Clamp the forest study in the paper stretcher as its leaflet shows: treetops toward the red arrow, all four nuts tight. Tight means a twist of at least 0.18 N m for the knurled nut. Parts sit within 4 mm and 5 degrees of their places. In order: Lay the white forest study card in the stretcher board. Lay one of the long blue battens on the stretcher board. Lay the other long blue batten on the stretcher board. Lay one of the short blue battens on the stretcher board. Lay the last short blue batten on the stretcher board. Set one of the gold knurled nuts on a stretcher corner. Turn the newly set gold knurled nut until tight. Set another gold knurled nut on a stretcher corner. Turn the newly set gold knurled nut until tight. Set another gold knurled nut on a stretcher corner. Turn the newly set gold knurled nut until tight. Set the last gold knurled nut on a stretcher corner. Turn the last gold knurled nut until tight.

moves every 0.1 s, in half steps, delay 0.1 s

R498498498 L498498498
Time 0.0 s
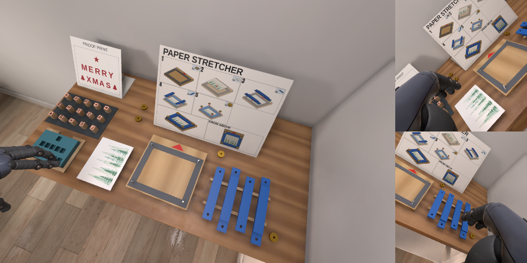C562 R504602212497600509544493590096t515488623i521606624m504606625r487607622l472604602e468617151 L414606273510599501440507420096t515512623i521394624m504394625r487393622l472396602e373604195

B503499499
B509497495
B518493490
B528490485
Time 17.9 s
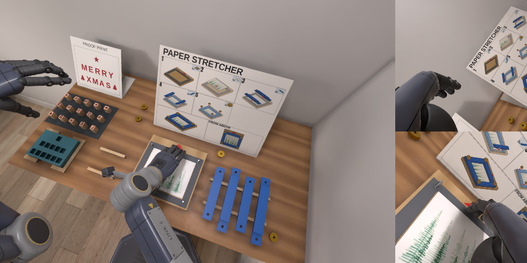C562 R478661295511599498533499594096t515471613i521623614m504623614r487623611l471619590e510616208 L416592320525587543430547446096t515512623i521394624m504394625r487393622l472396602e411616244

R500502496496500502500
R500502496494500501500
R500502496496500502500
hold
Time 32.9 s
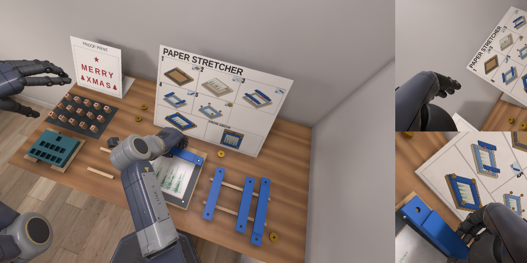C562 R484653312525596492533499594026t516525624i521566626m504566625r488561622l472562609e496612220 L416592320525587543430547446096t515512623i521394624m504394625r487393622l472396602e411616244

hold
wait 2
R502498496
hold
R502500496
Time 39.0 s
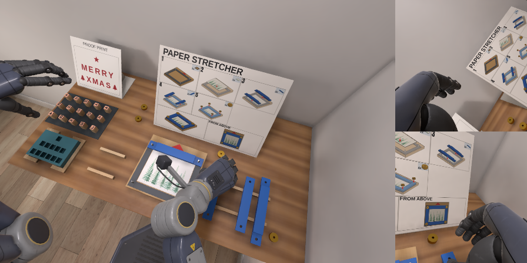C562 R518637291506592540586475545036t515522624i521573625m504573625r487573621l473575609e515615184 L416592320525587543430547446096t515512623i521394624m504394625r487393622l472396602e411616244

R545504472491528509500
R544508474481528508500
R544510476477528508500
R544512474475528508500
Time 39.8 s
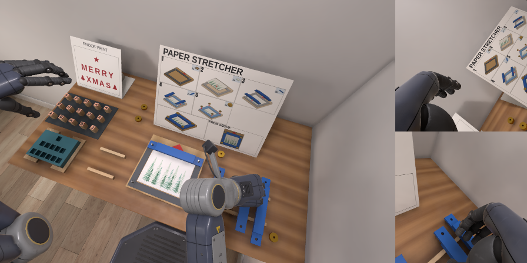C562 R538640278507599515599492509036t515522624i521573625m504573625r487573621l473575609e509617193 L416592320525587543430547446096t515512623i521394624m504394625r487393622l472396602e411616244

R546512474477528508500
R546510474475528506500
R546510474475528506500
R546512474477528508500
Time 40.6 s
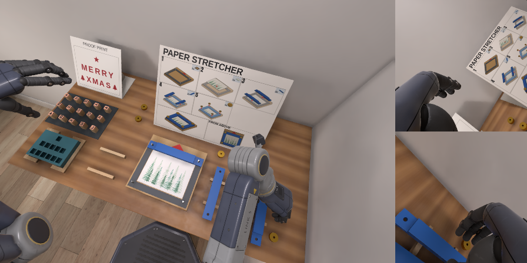C562 R556647267494598481595500470036t515522624i521573625m504573625r487573621l473575609e506615213 L416592320525587543430547446096t515512623i521394624m504394625r487393622l472396602e411616244

R504510496498502500500
hold
hold
hold
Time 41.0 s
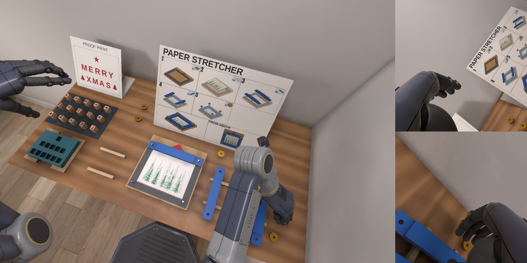C562 R558649266493597479594500467036t515522624i521573625m504573625r487573621l473575609e506615215 L416592320525587543430547446096t515512623i521394624m504394625r487393622l472396602e411616244

hold
R498508498
R498516498
R498526498
R498534498
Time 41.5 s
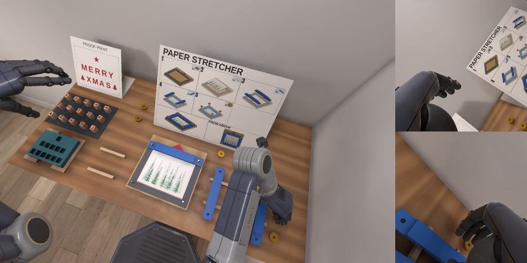C562 R557651266493597479594500467036t515522624i521573625m504573625r487573621l473575609e506615214 L416592320525587543430547446096t515512623i521394624m504394625r487393622l472396602e411616244

R498536498
R498532498
R500524498
R500514498
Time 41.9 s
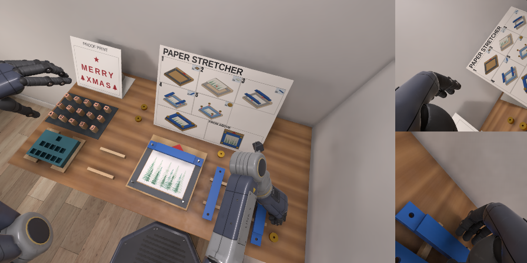C562 R557659266493597479594500467036t515522624i521573625m504573625r487573621l473575609e506615213 L416592320525587543430547446096t515512623i521394624m504394625r487393622l472396602e411616244

R500506498
hold
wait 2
Rt500504500i500496500m500495500r500495500l500495500
hold
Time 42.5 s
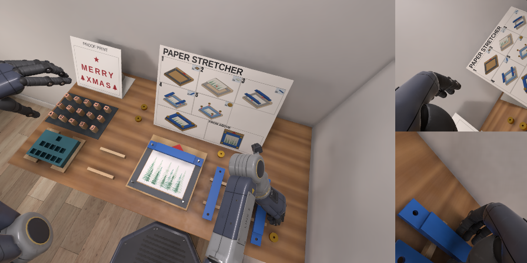C562 R557661266493597479594500467036t515522624i521573625m504573625r487573621l473575609e506615212 L416592320525587543430547446096t515512623i521394624m504394625r487393622l472396602e411616244

Rt500504500i500496500m500495500r500495500l500495500
Rt500504500i500496500m500495500r500495500l500495500
Rt500499500i500496500m500499500r500495500l500495500
Ri500495500r500495500l500495500
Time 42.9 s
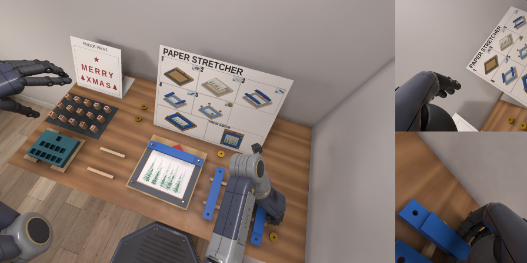C562 R557661266493597479594500467028t515525624i521568625m504568626r487567622l473569609e506615212 L416592320525587543430547446096t515512623i521394624m504394625r487393622l472396602e411616244

Rt500504499i500499499m500499499r500499500
Rt500511498i500499499m500497499
Rt501515497i500497499m500496499r500499500
Rt500512497
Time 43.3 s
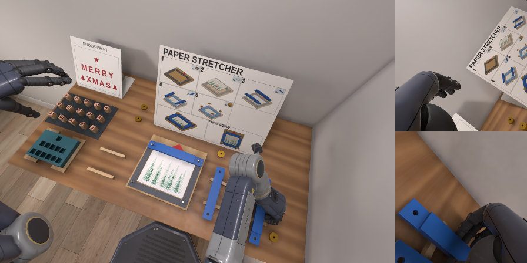C562 R557661266493597479594500467027t516525624i521567625m504567625r487565622l473564609e506615212 L416592320525587543430547446096t515512623i521394624m504394625r487393622l472396602e411616244

Ri500494499m500496499
Rt500510498
R500498498r501497499
R500494498
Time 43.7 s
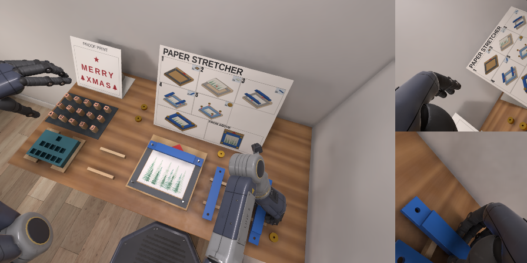C562 R557661266493597479594500467026t516526624i521567625m504567625r487565622l473564609e506615212 L416592320525587543430547446096t515512623i521394624m504394625r487393622l472396602e411616244

R500486498
R500474498
R500460498m500495498r499500500e493496511
R498450498
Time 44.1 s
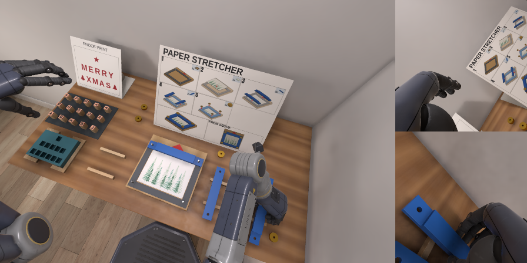C562 R557658266493597479594500467026t516526624i521567625m504567626r488562621l473564609e506615213 L416592320525587543430547446096t515512623i521394624m504394625r487393622l472396602e411616244

R498452498
R500462498
R500476498
hold
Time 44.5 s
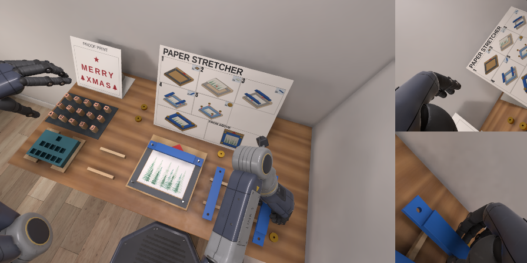C562 R557648266493598479594500467026t516526624i521567625m504567625r487563621l473564609e505615215 L416592320525587543430547446096t515512623i521394624m504394625r487393622l472396602e411616244

hold
hold
R490496499500496500500
R476492502500488500500
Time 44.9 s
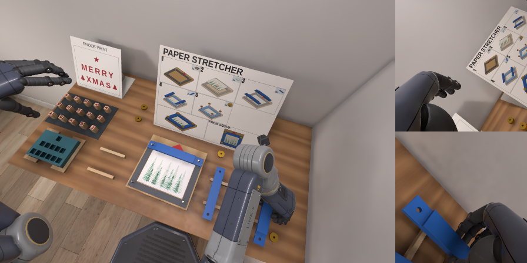C562 R557647266493597479594500467026t516526624i521567625m504567625r487563621l473564609e505614215 L416592320525587543430547446096t515512623i521394624m504394625r487393622l472396602e411616244

R455488504500478500500
R439484507500470500500t499511497r501500500
R431482508500464500500
R427480508500462502500
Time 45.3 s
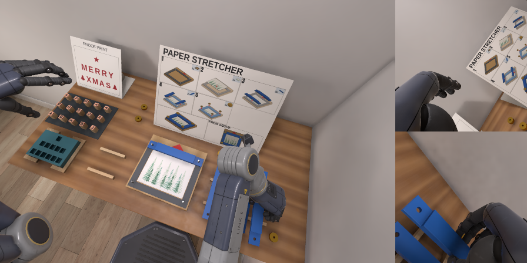C562 R548645267496597478598500482026t516526624i521567625m504567625r487563621l473564609e504615210 L416592320525587543430547446096t515512623i521394624m504394625r487393622l472396602e411616244

R425480508500462502500
R425482510500462500500
R427482510500462500500
R427480508500462502500
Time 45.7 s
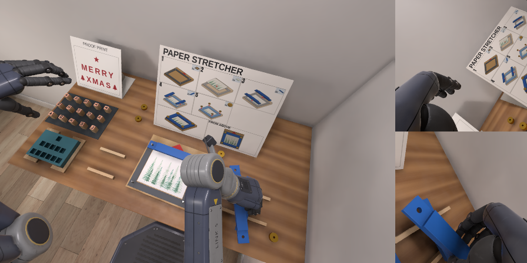C562 R532640270503597478599500511026t515526624i521567625m504567625r488563621l473564609e505616204 L416592320525587543430547446096t515512623i521394624m504394625r487393622l472396602e411616244

R425482508500464502500
R425488508500464500500
R427496508500462500500
R427504508500462502500
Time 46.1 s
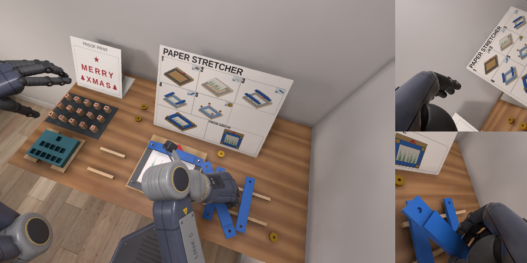C562 R516637272509597479592500538026t515526624i521567625m504567625r488563621l473564609e506616202 L416592320525587543430547446096t515512623i521394624m504394625r487393622l472396602e411616244

R425510508500462502500
R427514508500462500500
R427516508500462500500
R427518508500462502500
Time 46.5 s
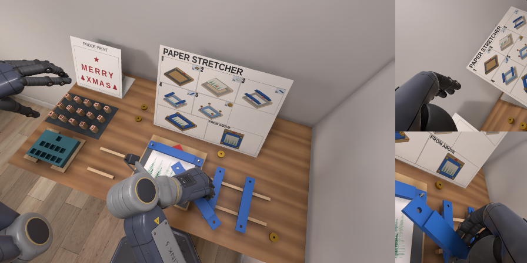C562 R500639274515597482577500563026t515526624i521567625m504567625r488563621l473564609e506616201 L416592320525587543430547446096t515512623i521394624m504394625r487393622l472396602e411616244

R425516508500462502500
R427516508502462500500
R429516508502462500500
R433520506500466502500
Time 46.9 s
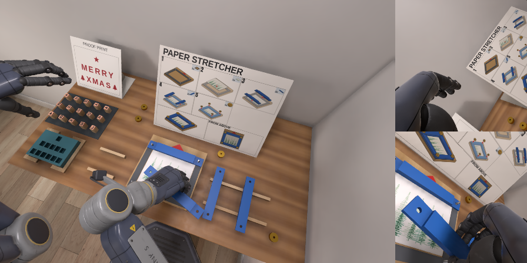C562 R484643277519597487556500583026t515526624i521567625m504567625r488563621l473564609e506616202 L416592320525587543430547446096t515512623i521394624m504394625r487393622l472396602e411616244

R448526504500474502500
R464532503500480502500
R482530500
R496524498502496500500
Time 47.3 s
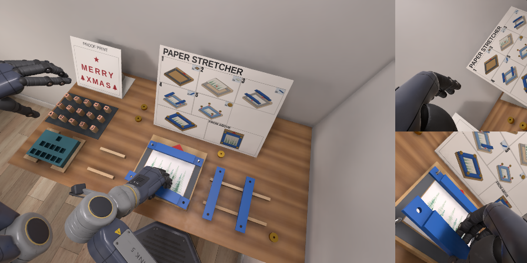C562 R472649279521597491537500593026t515526624i521567625m504567625r488563621l473564609e505616203 L416592320525587543430547446096t515512623i521394624m504394625r487393622l472396602e411616244

R500512496t501510498r499501500
R500502498
hold
hold
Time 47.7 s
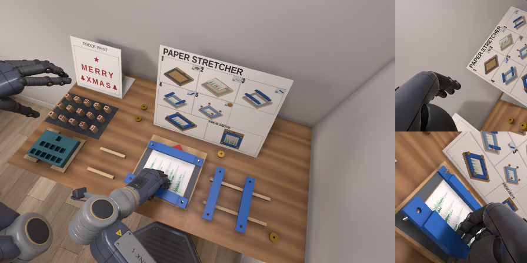C562 R471652279521597492535500594026t515526624i521567625m504567625r487563621l473564609e506616202 L416592320525587543430547446096t515512623i521394624m504394625r487393622l472396602e411616244

Rr501499500
hold
R502500498
R502500498498498498500
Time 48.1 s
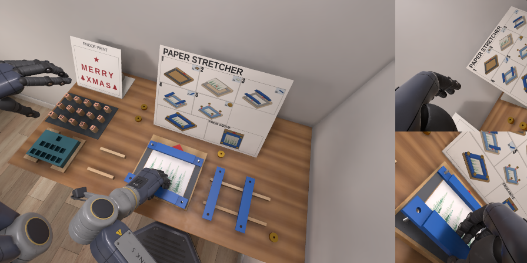C562 R471652279521597492535500594026t516526624i521567625m504567625r488563621l473564609e506616202 L416592320525587543430547446096t515512623i521394624m504394625r487393622l472396602e411616244

R500502496498496496500
R500502496498496496500
R500504496498496496500
R500502498500496496500
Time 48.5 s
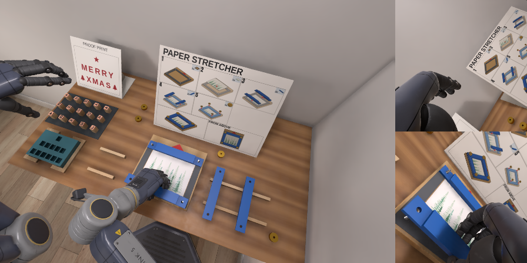C562 R471653278523597492533500594026t516526624i521567625m504567625r488563621l473564609e506616203 L416592320525587543430547446096t515512623i521394624m504394625r487393622l472396602e411616244

hold
hold
R500500496500498498500
hold
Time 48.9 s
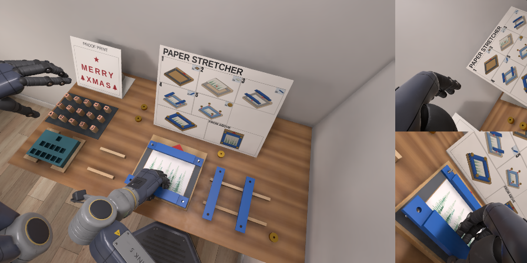C562 R471653278525596492532500595026t516526624i521567625m504567625r488563621l473564609e506616203 L416592320525587543430547446096t515512623i521394624m504394625r487393622l472396602e411616244

R500502498498498498500
R500504498
R500506498
R500508498
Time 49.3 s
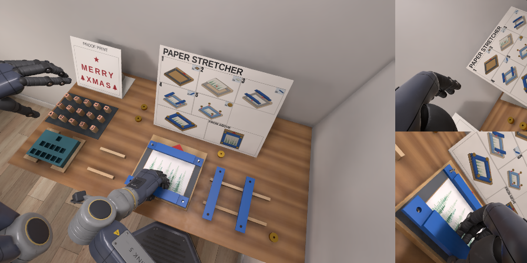C562 R471654278527596491530500595026t516526624i521567625m504567625r488563621l473564609e505616203 L416592320525587543430547446096t515512623i521394624m504394625r487393622l472396602e411616244

R500506498
R502504496
hold
R500500498
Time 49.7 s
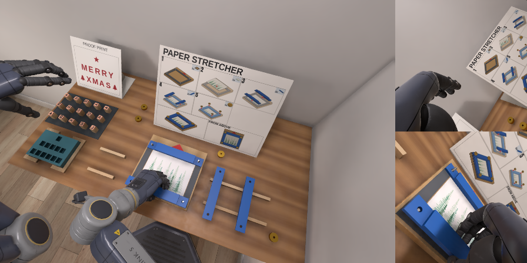C562 R471655278527596491530500595026t516526624i521567625m504567625r488563621l473564609e506616202 L416592320525587543430547446096t515512623i521394624m504394625r487393622l472396602e411616244

hold
hold
R500500498
R500502498500498498500
R500506496
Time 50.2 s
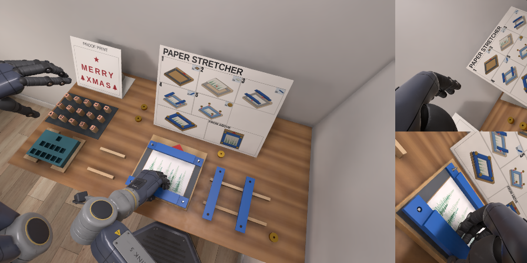C562 R471656278527596491530500595026t516526624i521567625m504567625r488563621l473564609e506616202 L416592320525587543430547446096t515512623i521394624m504394625r487393622l472396602e411616244

R498508496
R500510496
R500510496
R500508496
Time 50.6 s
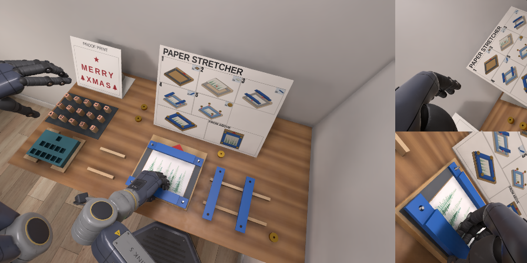C562 R471657278528596492529500596026t516526624i521567625m504567625r488563621l473564609e506616202 L416592320525587543430547446096t515512623i521394624m504394625r487393622l472396602e411616244

R500506496
hold
R500504496
Rt499510498i499494499
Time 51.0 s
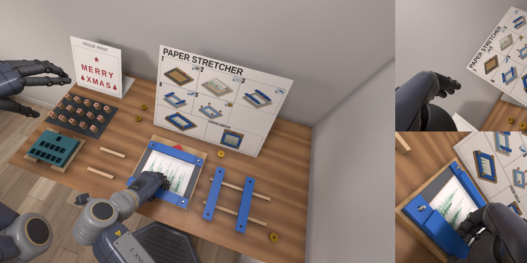C562 R471658278528596492529499596026t516526624i521567625m504567625r488563621l473564609e506616202 L416592320525587543430547446096t515512623i521394624m504394625r487393622l472396602e411616244

hold
R500498498500500500500
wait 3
Rt499508498i500495498 L513504491500504502500t500498501i500502501m500502500r500503500l500502501
Rt500503499i500498499m500498499 L527512486502508502500t500490501i500510501m500511500r500511500l500508504
R500490496t500499500i500501500m500501500 L550524478502512504500t500489501i500511501m500512500r500512500l500508504
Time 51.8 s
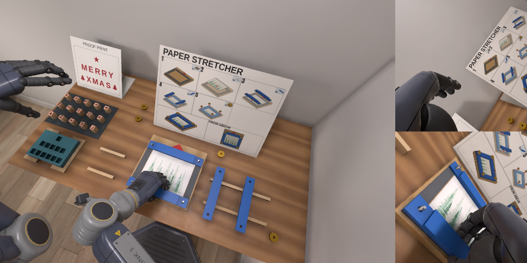C562 R471658278528596492530499596026t515526624i520567625m504567625r488562621l473564609e506616202 L417592319525587543429547447096t515512623i521395624m504394625r487394622l472396603e411616244

R502474496t500498500i500502500m500502500r500502500l500502500 L569534470501518506500t500487500i500512500m500512500r500512500
R508452495500498502500t500497500i500503500m500503500r500504500l500504500 L579538463501522508500t500488500i500511500m500512500r500512500l501506503
R521434492502496502500t500496500i500504500m500504500r500505500l500505500 L584542461503524508500t500487500i500512500m500512500r500512500l501512503
R543426488506492504500t500494500i500505500m500506500r500510500l500511500 L585544463503524506500t500486500i500512500m500512500r500512500l500519502
